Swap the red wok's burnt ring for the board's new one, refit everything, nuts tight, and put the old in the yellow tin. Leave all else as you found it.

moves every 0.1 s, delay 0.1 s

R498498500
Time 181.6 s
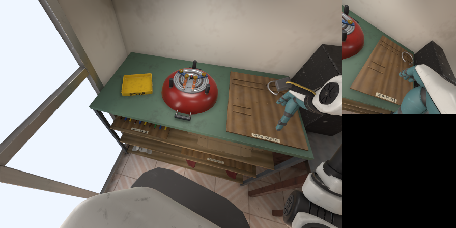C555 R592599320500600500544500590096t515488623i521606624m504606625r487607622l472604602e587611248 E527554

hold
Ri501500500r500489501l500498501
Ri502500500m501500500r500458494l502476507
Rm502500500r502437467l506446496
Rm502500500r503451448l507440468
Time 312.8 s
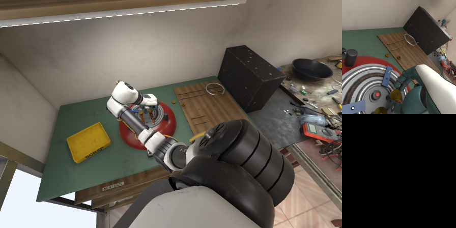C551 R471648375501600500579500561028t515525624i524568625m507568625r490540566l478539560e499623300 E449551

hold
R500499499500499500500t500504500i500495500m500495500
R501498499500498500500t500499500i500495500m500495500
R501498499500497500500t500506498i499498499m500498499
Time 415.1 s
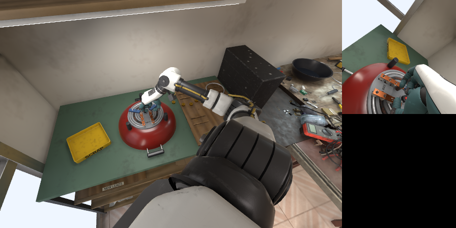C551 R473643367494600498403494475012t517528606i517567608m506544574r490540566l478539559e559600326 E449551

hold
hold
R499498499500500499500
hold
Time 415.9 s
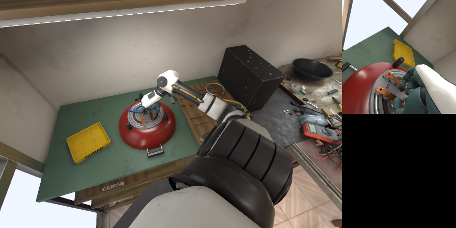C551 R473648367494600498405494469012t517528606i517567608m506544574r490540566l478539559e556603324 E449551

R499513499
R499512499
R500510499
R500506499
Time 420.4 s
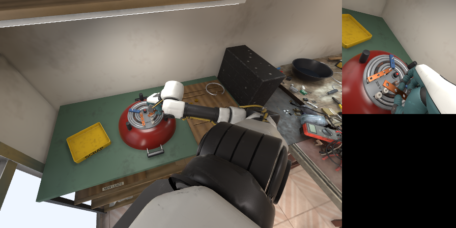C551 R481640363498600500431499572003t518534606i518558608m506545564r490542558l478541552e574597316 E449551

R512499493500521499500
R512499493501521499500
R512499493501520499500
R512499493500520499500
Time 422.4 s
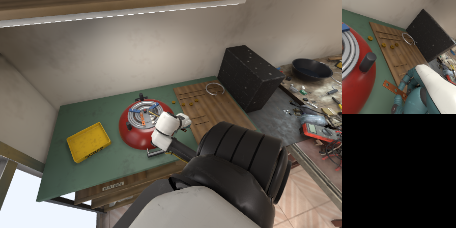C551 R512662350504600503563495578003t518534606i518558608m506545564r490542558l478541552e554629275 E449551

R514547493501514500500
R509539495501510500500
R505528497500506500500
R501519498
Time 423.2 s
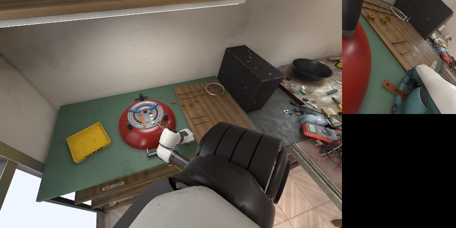C551 R518684348504600503577494564003t518534606i518558608m506545564r490542558l478541552e551630271 E449551

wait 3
R498498501
hold
hold
R499499500
hold
hold
Rt500502499i501498499
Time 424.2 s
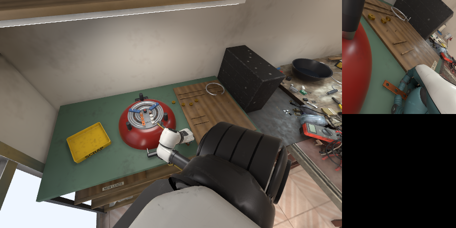C551 R518684348505600503577494564003t518534606i518558608m506545564r490542558l478541552e551630271 E449551

R499499500501499500500t500499500i500499500
Rt500498500i500502500
R499499499t500496500i499504499
Rt500492501i499509499m500499503r500500502l500500502
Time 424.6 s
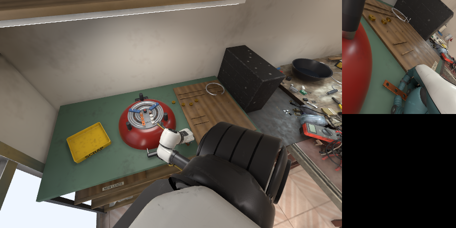C551 R518684348504600504576494565006t518531606i518561608m506545564r490542558l478541552e551630271 E449551

Rt500494500m500499505r500498503l500499504
Rt500498500m500500506r500497504
Ri500501500m500500506r500498503l501498503
R499494500t500502500i500498500m500500505r500501505l501499504
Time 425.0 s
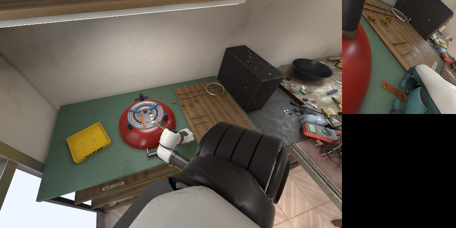C551 R518684348504600504576494565015t518526606i517568607m506544571r490539562l478540556e551630271 E449551

R498485500500499500500t500504499i501496499m500500501r500502502l501500501
R494473501499496500500i501496499m500500497r500501498l500501498
R488461503499492499500t500499500i500500501m500500501r500500502l500500501
R483455504499487499500t500498501r500500502
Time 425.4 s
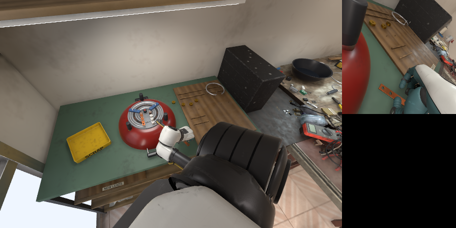C551 R516674349504600504572494569010t518529606i518565607m506544571r491540563l479540557e553629272 E449551

R482454504499483500500m500500503
R483458504499481500500i500501500r499500501
R486464504499480500500
R487468503499480500500
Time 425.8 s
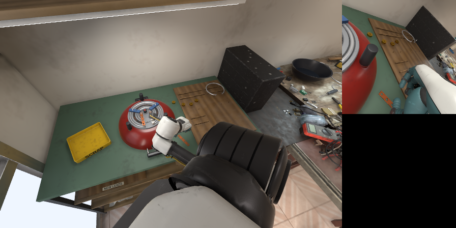C551 R510658350503600503553495585013t518527607i518567608m506544574r490540566l479539559e555628276 E449551

R488469503499480500500
R488471503499480500500
R487475503499480500500
R486480503499480500500
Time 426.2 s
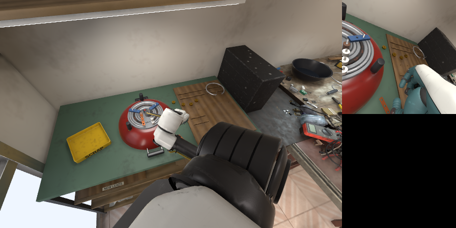C551 R505647352503600503527497596013t518527607i518567608m506544574r490540566l479539559e561624283 E449551

R485484503499480501500
R484486503499480501500
R483489503499480501500
R482492504499481500500
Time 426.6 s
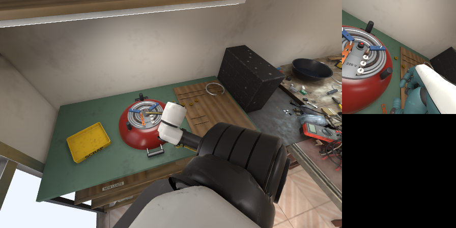C551 R499641353501600502499498600013t518527607i518567608m506544574r490540566l479539559e569617293 E449551

R481495504500481500500
R480497504500480501500
R481498504499480501500
R481499504499480501500
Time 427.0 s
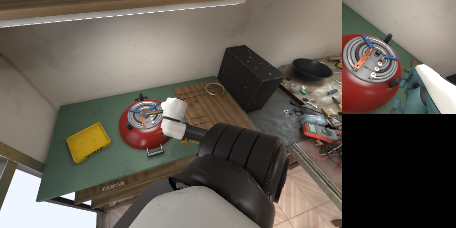C551 R493640355500600501471499596013t518527607i518567608m506544574r490540566l479539559e574609302 E449551

R481499504500480501500
R480499504500480501500
R480499504500480501500
R480499505500480501500
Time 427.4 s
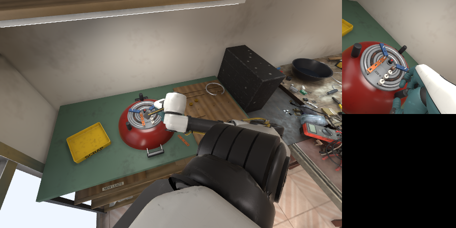C551 R486640356499600501446499584013t518527607i518567608m506544574r490540566l479539559e576601310 E449551

R480499505500480501500
R480499504500480501500
R480499504500481501500
R481499504500481501500
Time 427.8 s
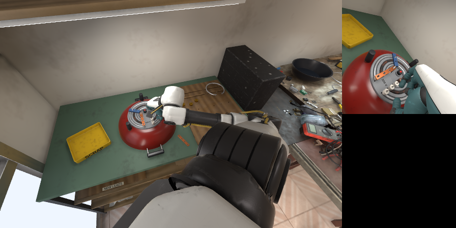C551 R478640358498600500424498566013t518527607i518567608m506544574r490540566l479539559e573600314 E449551

R481499504500480501500
R481499504500480501500
R481499505500480501500
R481499504500480501500
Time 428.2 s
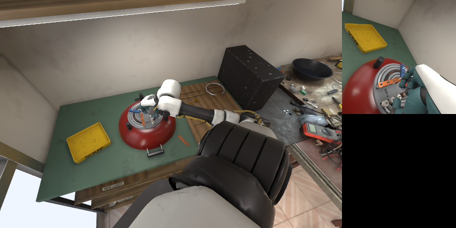C551 R471640360497600499409497542013t518527607i518567608m506544574r490540566l479539559e566604316 E449551

R482499504501480501500
R482499504501480501500
R482499504501480501500
R483500504500480501500
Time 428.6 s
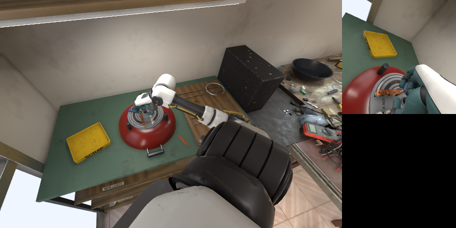C551 R464640362496600499401496515013t518527607i518567608m506544574r490540566l479539559e556609318 E449551

R487503503500480500500
R492506502501480501500
R496510500501481501500
R499512499501481501500
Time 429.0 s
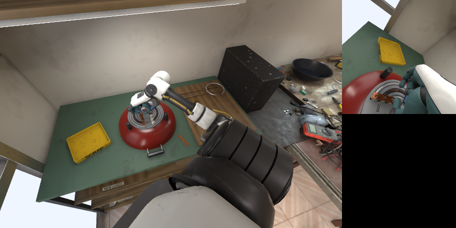C551 R461643363495600498401495487013t518527607i518567608m506544574r490540566l479539559e547612320 E449551

R500511499501482501500
R500508499501486501500
hold
R500500499500498500500
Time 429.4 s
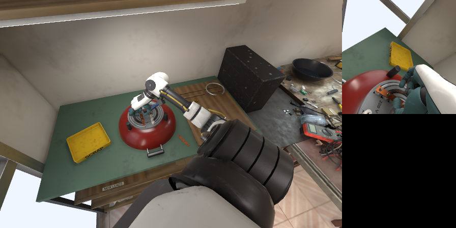C551 R460647363494600498405494468013t518527607i518567608m506544574r490540566l479539559e542612321 E449551

hold
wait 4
R500499498
hold
hold
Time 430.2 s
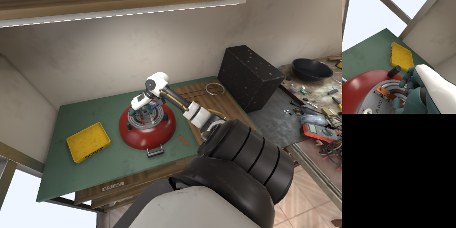C551 R461647363494600498405494468013t518527607i518567608m506544574r490540566l479539559e543612321 E449551

R500498499
hold
R500499499
R500504499
R499509499
R499512499
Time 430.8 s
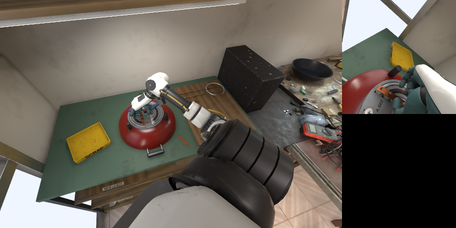C551 R461648363494600498405494468013t518527607i518567608m506544574r490540566l479539559e542613320 E449551

R499512499
R500511499
R500510498
hold
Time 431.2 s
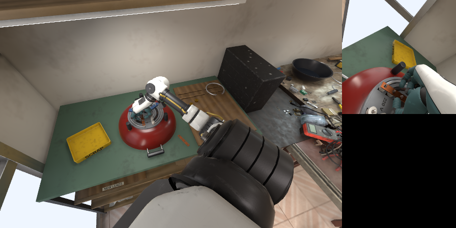C551 R461654363494600498405494468013t518527607i518567608m506544574r490540566l479539559e541615318 E449551

R500501499
hold
hold
hold
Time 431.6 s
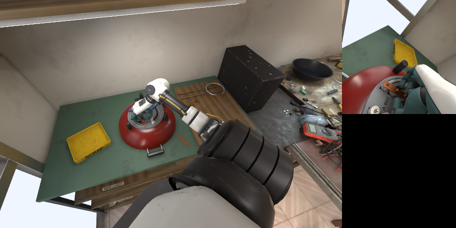C551 R461655363494600498405494468013t518527607i518567608m506544574r490540566l479539559e541615318 E449551

Rt500505500i500495500
hold
Ri500495500
Ri501494500
Rt500501500i501494500
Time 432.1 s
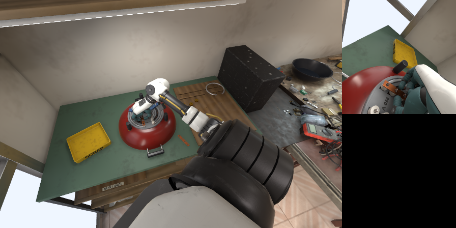C551 R461655363494600498405494468006t518532607i518562608m506544574r490540566l479539559e541615318 E449551

Rt500502499i501494499
Rt500500499i500499499
Rt500502498i500497498m500500497r500500498l500500498
Rr500500497
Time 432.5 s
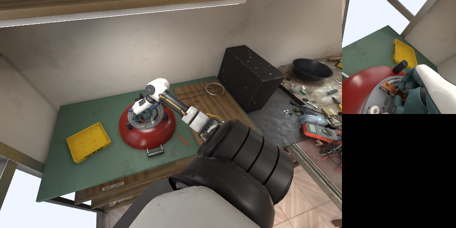C551 R461655363494600498405494468004t517532607i518558608m506544574r490540566l479539559e541615318 E449551

Rt501504498i501495498m500500497l501500497
Rm500500497r500500497
Rt500503499m500500497r500500497l501501498
Rm500500497l500500498
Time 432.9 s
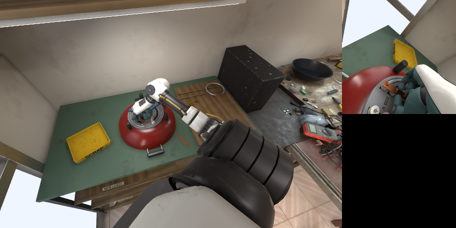C551 R461655363494600498405494468002t518533606i519558608m506544570r490540562l479539556e541615318 E449551

Rm500500497r500501497l500500498
R499499499501499500500
Rm500501497r500501498l500501498
hold
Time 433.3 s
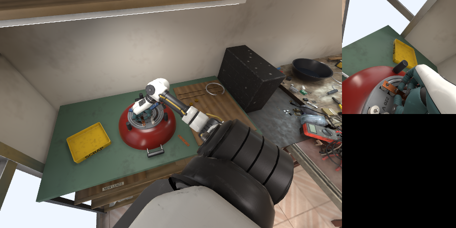C551 R461655363494600498406494468002t518533606i519558608m506544566r490541559l478540554e540615318 E449551

hold
R500493499r500501499
R500486499
R500477499
